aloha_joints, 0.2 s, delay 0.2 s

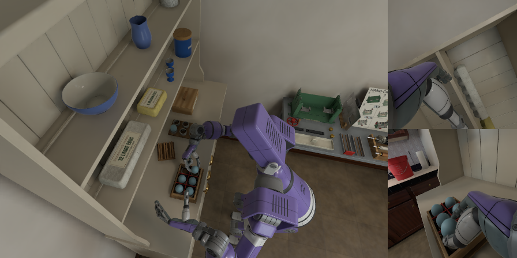R joints 57 33 -26 108 88 -78 15, 426 -33 82, -50 54 -68, 73 68 0, 24, tips 15 19 124, 15 71 125, 7 44 65, -10 42 57. L joints 41 43 35 141 68 -68 109, 440 258 394, 54 -84 11, -84 -53 12, 96, tips 15 12 123, 21 -106 124, 4 -106 125, -13 -107 122. Torso joints 426. Base. Camera 294 497 1197, 14 -58 -80, -97 -24 0
[0.718, 0.749, 0.616, 2.463, 1.187, -1.185, 1.898, 1.00, 0.015, 0.012, 0.123, 0.021, -0.106, 0.124, 0.004, -0.106, 0.125, -0.013, -0.107, 0.122, 0.989, 0.570, -0.446, 1.878, 1.543, -1.364, 0.265, 0.25, 0.015, 0.019, 0.124, 0.015, 0.071, 0.125, 0.007, 0.044, 0.065, -0.010, 0.042, 0.057, 0.426, 0.000, 0.000, 0.000]

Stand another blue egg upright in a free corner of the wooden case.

[0.718, 0.749, 0.616, 2.463, 1.187, -1.185, 1.898, 1.00, 0.015, 0.012, 0.123, 0.021, -0.106, 0.124, 0.004, -0.106, 0.125, -0.013, -0.107, 0.122, 0.941, 0.561, -0.460, 1.839, 1.524, -1.330, 0.192, 0.09, 0.015, 0.027, 0.123, 0.016, 0.063, 0.124, 0.007, 0.044, 0.065, -0.010, 0.041, 0.058, 0.426, 0.000, 0.000, 0.000]
